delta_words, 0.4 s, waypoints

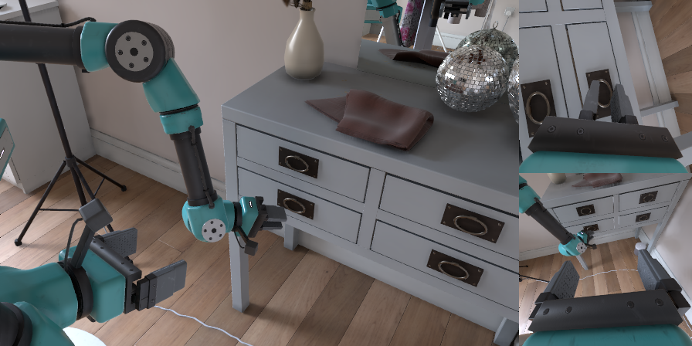R -144 430 403, 63 30 71, 76 -7 -65, 94. L 46 702 790, 93 26 25, -31 94 16, 22. Camera 1290, 0 58 81, 100 0 0

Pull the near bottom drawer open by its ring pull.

L right 4 down 18 away 14 tipaway 3 tipleft 1
